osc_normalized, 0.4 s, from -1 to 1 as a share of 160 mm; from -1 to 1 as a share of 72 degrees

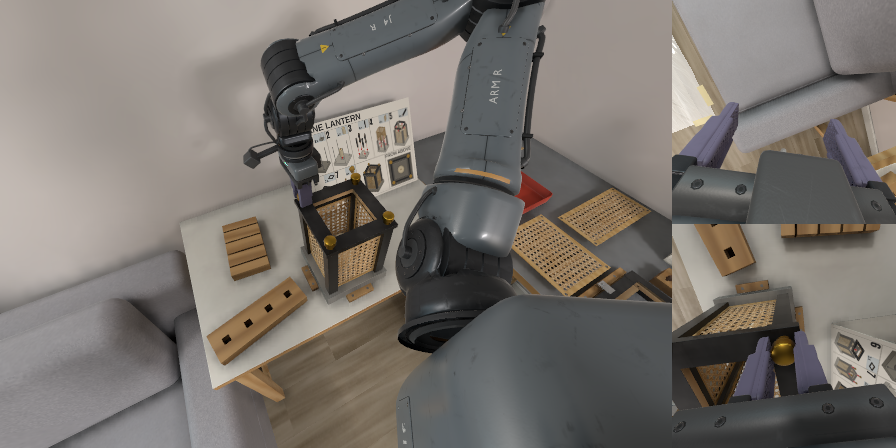R 274 -506 266, 0 0 -100, 56 -83 0, 24. L 638 95 165, 25 -7 -96, 0 -100 7, 94. Base. Head -86 52. Camera 165 -75 717, 4 -62 -79, -100 -7 0

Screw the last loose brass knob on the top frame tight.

[0.000, -0.001, 0.000, 0.007, 0.001, -0.651, 0.99, 0.000, 0.000, 0.000, 0.000, 0.000, 0.000, -1.00, 0.000, 0.000, 0.000, 0.000, 0.000]
